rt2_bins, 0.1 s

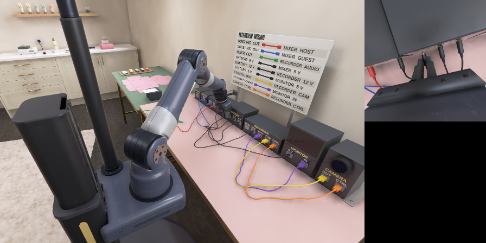R 645 297 878, 37 1 -93, 1 -100 -1, 10. Base. Camera -44 -482 1429, 38 77 -51, 89 -45 -1

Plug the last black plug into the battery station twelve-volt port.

0 130 128 128 128 128 128 254 128 128 128
